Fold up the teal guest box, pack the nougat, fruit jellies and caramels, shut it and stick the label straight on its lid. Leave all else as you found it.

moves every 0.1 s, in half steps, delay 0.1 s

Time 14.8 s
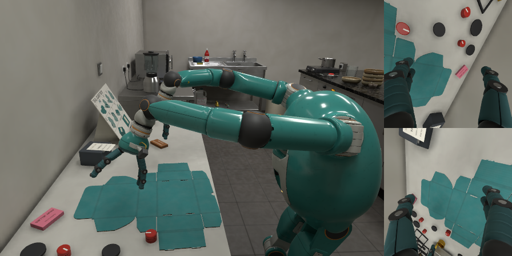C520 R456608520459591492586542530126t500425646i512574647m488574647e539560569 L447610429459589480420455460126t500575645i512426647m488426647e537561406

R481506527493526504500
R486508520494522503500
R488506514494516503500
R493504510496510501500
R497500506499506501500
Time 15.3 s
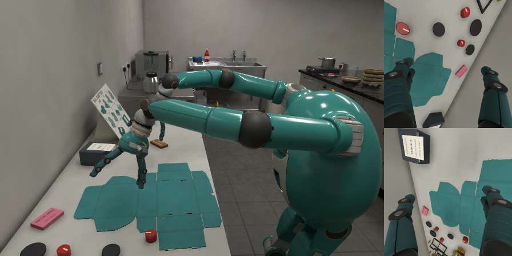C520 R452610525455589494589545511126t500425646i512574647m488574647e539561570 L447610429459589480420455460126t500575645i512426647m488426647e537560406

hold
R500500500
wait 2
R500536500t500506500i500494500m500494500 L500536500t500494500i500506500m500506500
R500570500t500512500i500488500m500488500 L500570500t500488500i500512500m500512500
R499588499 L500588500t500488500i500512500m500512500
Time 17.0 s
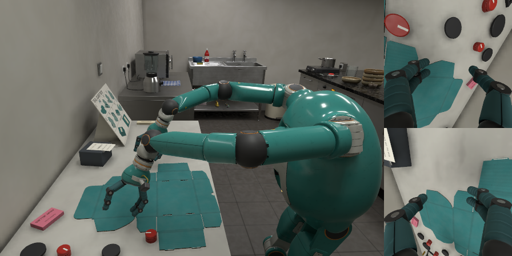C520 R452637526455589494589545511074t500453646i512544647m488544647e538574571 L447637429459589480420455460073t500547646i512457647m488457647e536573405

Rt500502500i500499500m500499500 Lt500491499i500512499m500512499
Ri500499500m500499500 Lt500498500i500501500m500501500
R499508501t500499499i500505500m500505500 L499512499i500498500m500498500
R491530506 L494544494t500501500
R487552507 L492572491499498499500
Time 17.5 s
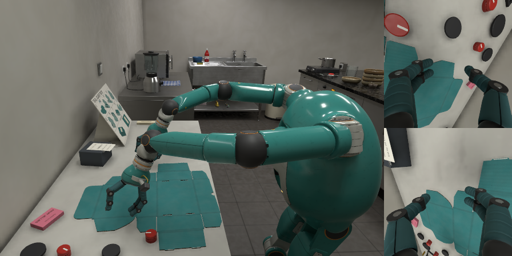C520 R452638526455589494589545511068t500456645i512541646m488541646e538576570 L447639429459589480420455460064t500542646i512461647m488461647e536576406

R487556507 L493568493
R490548507 L499546499
R497538506500498500500 L503522500
R504528501 L504506501
R518514496 L511502506
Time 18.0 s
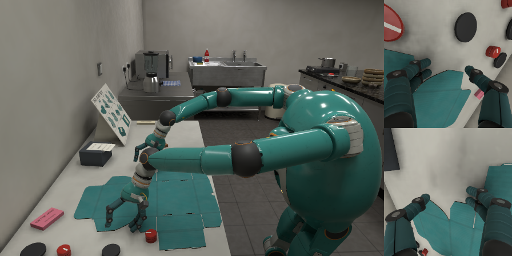C520 R449651528455589494589545511070t500456645i512543646m488543646e537583568 L446652428460589479421455459065t500542646i512460647m488460647e535581408

R530506496501502501500 L521502510m500499500
R538504502501504501500 L525502512500504500500
R544504508500504500500i500503501m500504501 L524502510500506500500m500498500
R545504509500506500500i500504501m500505501 L524502510500506500500i500498500
R544504510500506500500 L524500510500506500500m500497500
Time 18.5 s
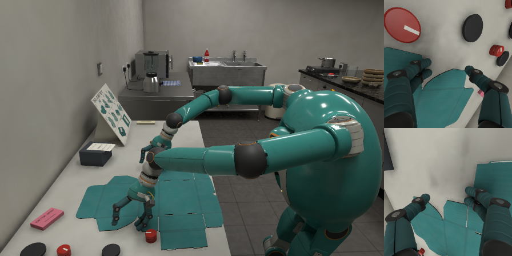C520 R459652528455589495589546509067t500456645i512540646m488540646e540580577 L452652430459589480420455462064t500542646i512461647m488461646e537580402

R545502509500506500500i500505501m500506501e511482531 L524500510500506500500i500497500e509486483
R540492506500506500500i500506501m500507501 L520494509500506500500
R527458499i500506500 L508472506m500496500
R520432489499500501500i500502500 L499452504501502499500i500499500m500498500
R531446475497498503500i500498499m500499499 L503448511504504496500m500501500
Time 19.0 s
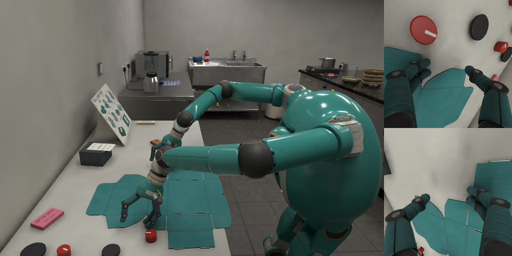C520 R468646529454589497589546505072t500456645i512545647m488546647e542573584 L457648432458589482418455465067t500542646i512458647m488458646e539575399

R550482465496498501500m500497499 L514466520504506490500i500501500
R556494463494498503500 L519482526507510487500
R558496463496498504500 L524494530509512486500
R558498463496498504500e501490501 L524502530509510486500
R558498463494498503500 L524502530509510486500
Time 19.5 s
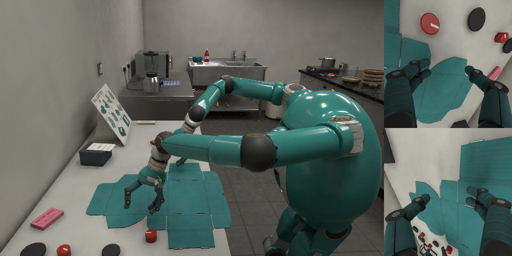C520 R483641519452587493587548505070t500456645i512543646m488543646e543570586 L461641439466594491411465470066t500542646i512459647m488459646e539573399

R558498463496498501500 L524502530509512486500
R557500461497496503500 L525504531509512486500
R559500460496496504500 L525504531509510486500
R560500461494498503500 L524504530509510486500
R560498461494498503500 L524502530509512486500
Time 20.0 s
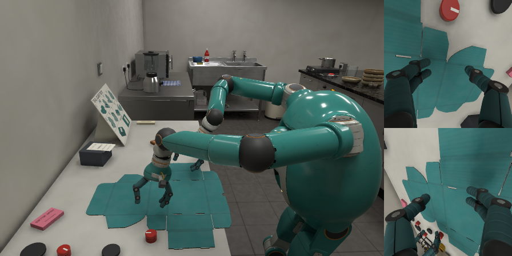C520 R499641509450585488586551505070t500456645i512543646m488543646e542571585 L469642448479598502405480477066t500542646i512459647m488459646e538574400

R558498463494498503500e492500480 L525502531509512486500
R558500463496498501500 L524502530509510486500
R559500460497496503500 L524504530509510486500
R559498460496496504500 L525502531509512486500
R558498463494498503500 L525504531509512486500
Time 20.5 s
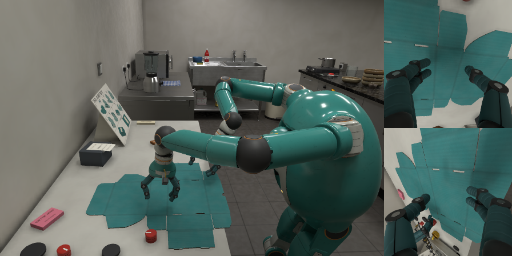C520 R516640498448583483584554506070t500456645i512543646m488543646e540572578 L476643457493599511401494487066t500542646i512459647m488459646e537576402

R560498461494498503500e489508460 L524504530507510487500
R551500467e491506462 L521504527507508490500
R529500481499498501500e495504477 L513502516504506493500
hold
hold
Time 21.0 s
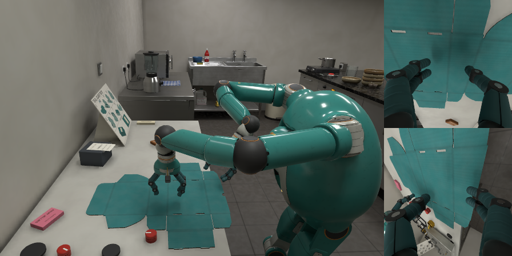C520 R528640490446582479583556505070t500456645i512543646m488543646e538574571 L481643463503598517400504495066t500542646i512459647m488459646e536577405

hold
hold
hold
B496499501
B489498502
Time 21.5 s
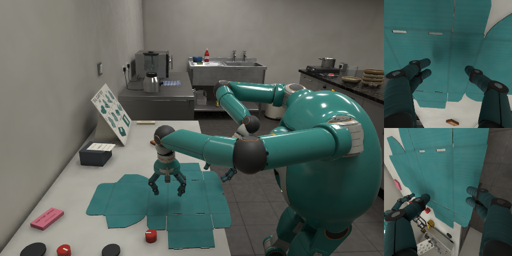C520 R528640490446582479583556505070t500456645i512543646m488543646e538574571 L481643463503598517400504494066t500542646i512459647m488459646e537577405

B485498503
hold
hold
R492504500
hold
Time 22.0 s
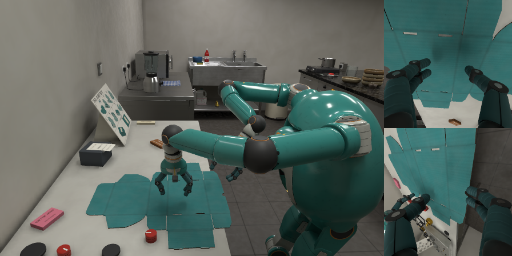C520 R532640490447582479583556506070t500456645i512543646m488543646e542574571 L486643462503599517400504494066t500542646i512459647m488459646e541577404

hold
hold
hold
hold
hold
